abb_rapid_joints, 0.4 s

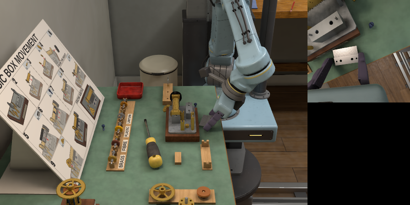R joints 12 18 19 103 -63 93 -81, 486 -68 16, -14 -50 -85, -96 28 0, 64. Torso joints 267. Base. Camera 1441 -172 641, -85 -6 -52, -5 100 -4
MoveAbsJ [11.6,17.6,19.2,102.7,-63.0,92.6,-81.0], vmax, fine, tool0;
g_MoveTo 63.6;
Set_torso [266.7];
Set_base [0.0,0.0,0.0];

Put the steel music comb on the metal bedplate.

g_MoveTo 23.6;
